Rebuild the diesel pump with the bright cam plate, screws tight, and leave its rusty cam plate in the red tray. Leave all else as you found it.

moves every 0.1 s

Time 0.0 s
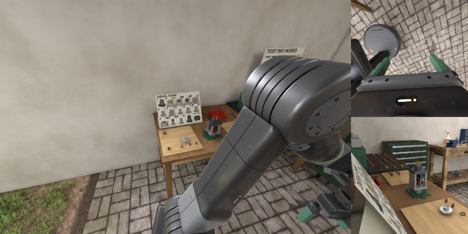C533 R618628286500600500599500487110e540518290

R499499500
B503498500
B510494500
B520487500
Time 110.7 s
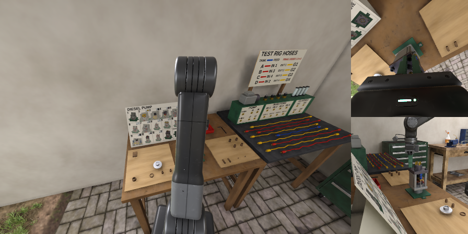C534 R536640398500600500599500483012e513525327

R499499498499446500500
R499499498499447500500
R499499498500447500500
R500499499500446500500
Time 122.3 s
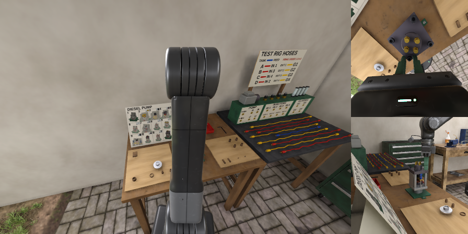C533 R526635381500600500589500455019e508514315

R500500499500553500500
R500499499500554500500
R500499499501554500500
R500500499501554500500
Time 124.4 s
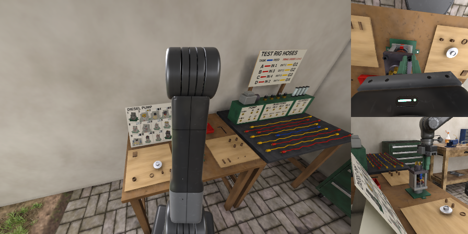C534 R525641378500600500410500455012e508520312

R499499499500466500500
R499499499500451500500
R499499499500446500500
R499499499500445500500
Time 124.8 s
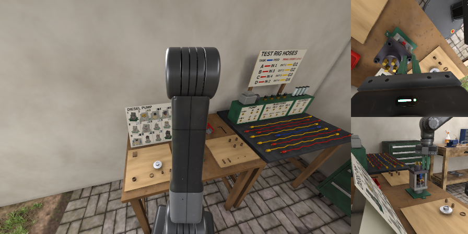C534 R525641378500600500453500411012e508519312

R499499499500445500500
R499499498500446500500
R499499498500446500500
R499499498499445500500
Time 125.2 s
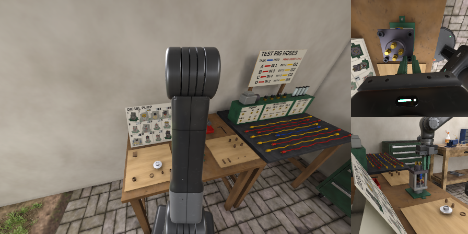C534 R525641378501600501544500410012e508519312

R499499498499445500500
R499499498499446500500
R499499497499446500500
R499499497499445500500
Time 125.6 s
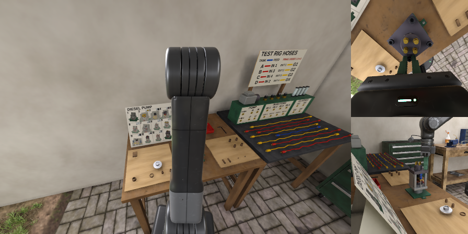C534 R525641378500600501596500472012e508519312

R499499497499445500500
R499499497499446500500
R500499497499446500500
R500499497499445500500
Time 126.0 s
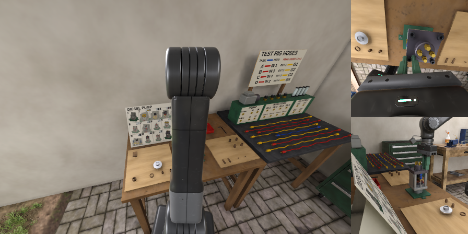C533 R526635381500600500591500542012e508514315

R500499497499445500500
R500499497500446500500
R500499497500446500500
R500499498500446499500
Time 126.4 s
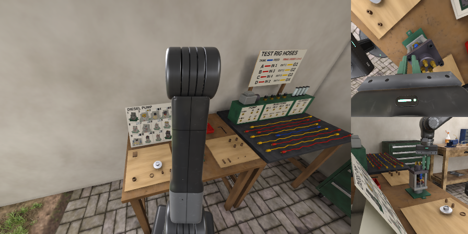C533 R526635381500600500521500598012e508514315

R500499498500445499500
R500499498500445500500
R501499498500446500500
R501499498500447500500
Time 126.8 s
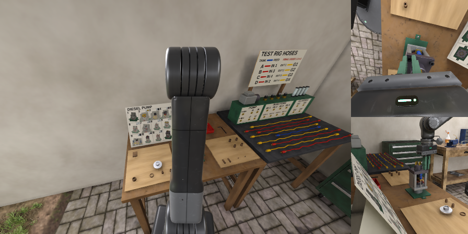C533 R526635381500600500449500586012e508514315

R500499499500447500500
R500499499500458500515
R500499499500480500508
hold
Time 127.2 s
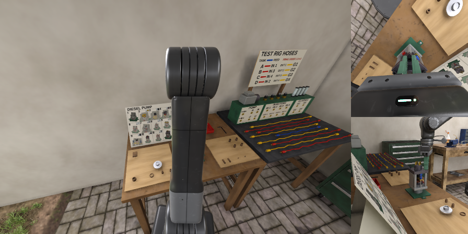C533 R526635381500600500410500544012e508514315

hold
hold
hold
hold
hold
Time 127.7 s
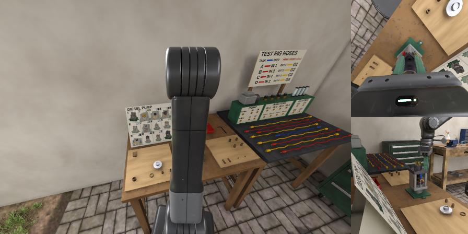C533 R526635381500600500410500544021e508514315

hold
hold
R500500499500512500500
R500500499500534500500
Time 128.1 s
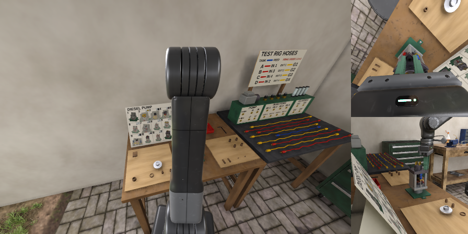C533 R526635381500600500418500557020e508514315

R500499499500549500500
R500499499500553500500
R500500499500554500500
R500500500500554500500
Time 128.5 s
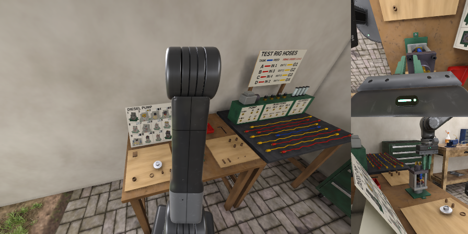C533 R526635381500600500486500599020e508514314

R500499500500554500500
R500499499500554500500
R500500499500554500500
R500500500500554500500
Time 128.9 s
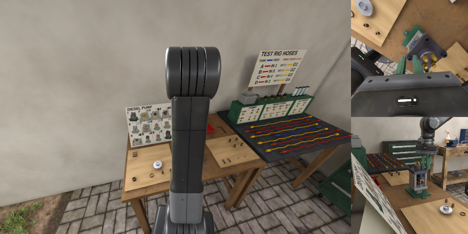C533 R526635381500600500555500583020e508514314

R500500500500554500500
R500499499500553500500
R500499499500553500500
R500500499500554500500
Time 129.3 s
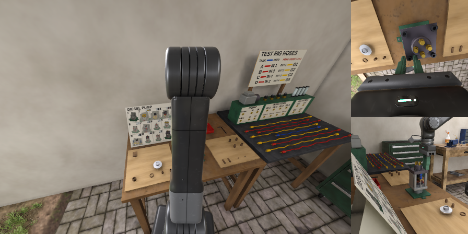C533 R526635381501600500600499505020e508514314

R500500499500554501500
R500500499500554501500
R500499500500554500500
R500499500500554500500
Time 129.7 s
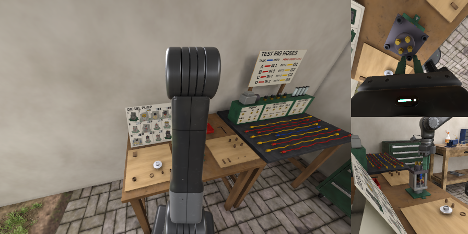C533 R526635381500600500571500430020e508514315

R500500499500553500500
R500500499500553500500
R500500499500554500500
R500499499500554500500
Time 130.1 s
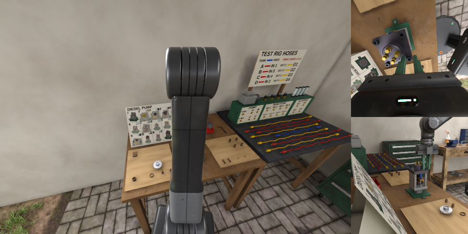C533 R526635381500600500496500400020e508514315

R500499499500554500500
R500500500500554500500
R500500500500554500500
R500500499500554500500
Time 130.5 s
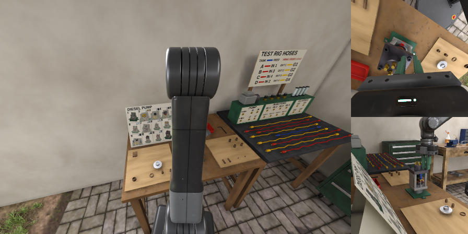C533 R526635381500600500423499436020e508514315

R500499499501541500500
R500499499501519499500
hold
R499500500500500500500
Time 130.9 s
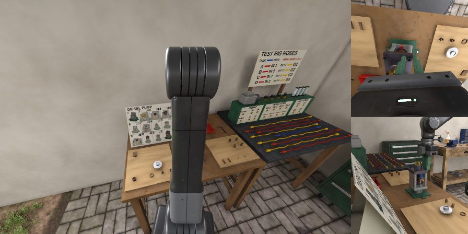C533 R526635381500600500409500459020e508514314

hold
R500500499500500500481
hold
hold
hold
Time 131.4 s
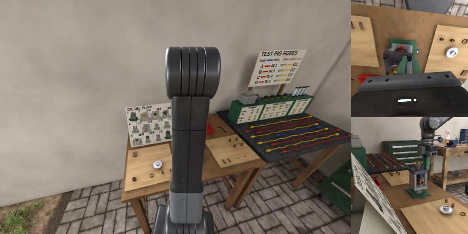C533 R526635381500600500409501459012e508514315

hold
R499499499
R499499499500487500500
R499499499500465500500
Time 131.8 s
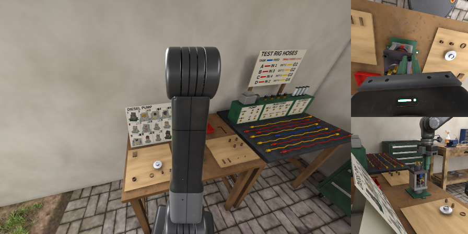C534 R525641378500600500417501445012e508519311

R499499499499451500500
R499499499499446500500
R499499499500445501500
R499499499500446501500
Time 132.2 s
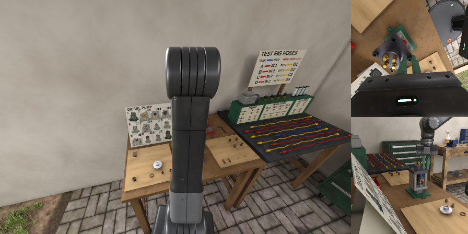C534 R525641378500600500483500401012e508519312

R499499498499446500500
R498499498499445500500
R498499498500445500500
R499499498500446500500
